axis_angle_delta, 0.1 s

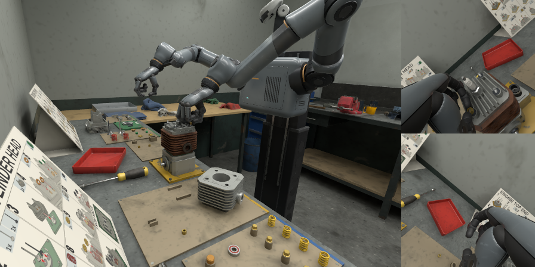R 529 -327 236, 0 0 -100, 100 -10 0, 9, tips 17 28 107, 26 64 109, 6 43 74, -13 40 67. L 522 -7 180, 0 0 -100, -98 21 0, 0, tips 17 -34 107, 25 -56 108, 6 -44 72, -13 -40 64. Base. Camera 977 584 379, -62 -73 -29, -77 64 4

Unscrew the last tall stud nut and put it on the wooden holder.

right position: 0.0 0.0 0.0; thumb: 0.0 -0.1 0.0; index: 0.0 0.0 0.0; middle: 0.0 0.0 0.0; ring: 0.0 0.0 -0.1
left position: -0.1 -0.1 0.0; rotation: 0.00 0.00 1.00 4.5; thumb: 0.1 -0.3 -0.1; index: 0.0 0.3 -0.1; middle: 0.0 0.0 -0.3; ring: 0.0 0.0 -0.3
